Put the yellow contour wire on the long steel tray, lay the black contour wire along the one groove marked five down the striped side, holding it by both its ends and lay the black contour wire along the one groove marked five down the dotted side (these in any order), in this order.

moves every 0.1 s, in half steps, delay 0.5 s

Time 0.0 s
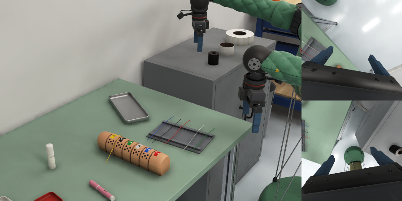C527 R554670717500600500496500600110e584632838 L580675550500600500504500400110e698637507

R502498502 L506496501
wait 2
L506498499
hold
L506498497e498482502
L508498497e498484502
L508498497e500484502
L508498497502500502500e502486502
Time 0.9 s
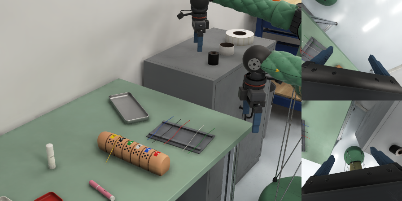C527 R554670717500600500496500600110e584632838 L580675550500600500504500400110e698637507

L509500495e504488501
L509500495
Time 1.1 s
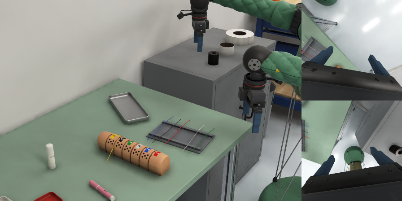C527 R554670717500600500496500600110e584632838 L580675550500600500504500400110e698638507

R503498504 L509500495
L509500495502502500500e502496500
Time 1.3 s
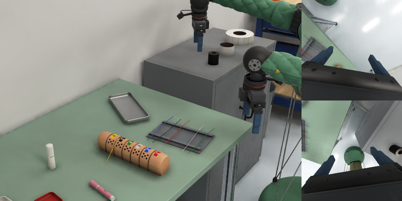C527 R554670717500600500496500600110e584632838 L580675550500600500504500400110e698638507

L509502493
L509502493
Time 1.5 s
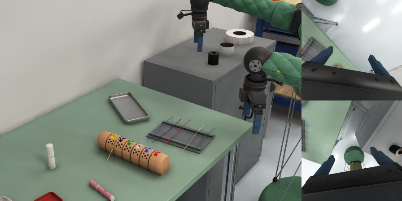C527 R554670717500600500496500600110e584632838 L580675549500600501504501400110e699638507

L509502495502500502500e496518499
L507502495502502502500e495526497
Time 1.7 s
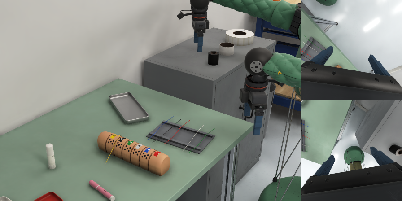C527 R554670717500600500496500600110e584632838 L581676548500600501504501400110e700639507

L508502497e491536495
L506504497502502500500e487544494
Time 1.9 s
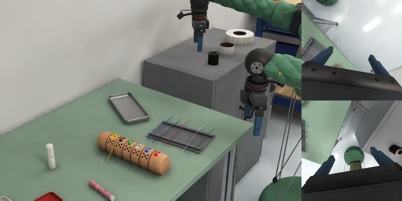C527 R554670717500600500496500600110e584632838 L581676548500600502503502400110e701638507

L504506497504502499500e483550494
L502506498e483550494
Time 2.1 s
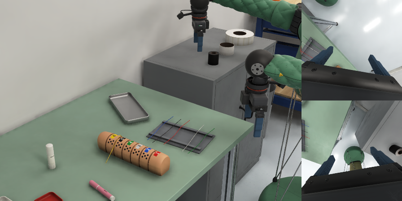C527 R554670717500600500496500600110e584632838 L581677547499600503503503400110e701638507

L502504500502504502500e485554494
L502502500502504502500e483554494
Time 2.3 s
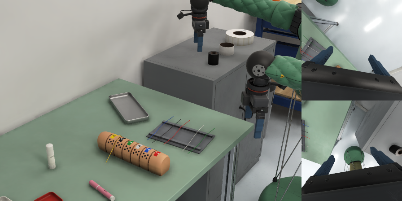C527 R554670717500600500496500600110e584632838 L581677546499600504502504400110e702638507

L500502502502504502500e479552495
L498506502502504500500e477550495
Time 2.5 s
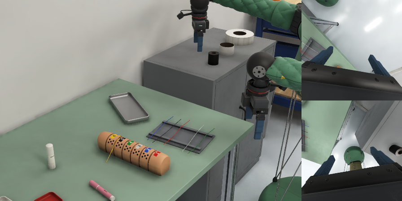C527 R554670717500600500496500600110e584632838 L581678546499600505502505400110e702640507

L496504503502504502500e475546495
L496504503502504502500e475544495
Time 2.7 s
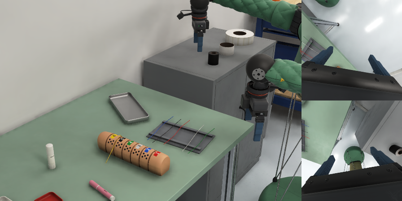C527 R554670717500600500496500600110e584632838 L581679545499600506501506400110e702642507

L495502507502506502500
L493502507502506500500
